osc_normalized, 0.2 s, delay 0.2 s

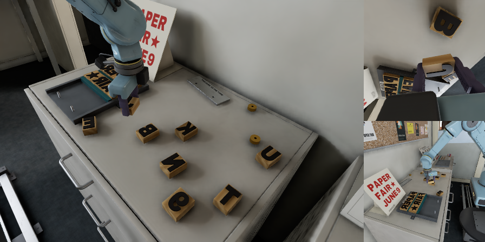R 559 161 75, 0 0 -100, -86 -52 0, 49. Base. Camera 305 -266 434, 53 52 -67, 71 -70 2

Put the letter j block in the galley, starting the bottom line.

[-0.099, 0.279, -0.060, 0.010, 0.005, -0.311, -0.10, 0.000, 0.000, 0.000]
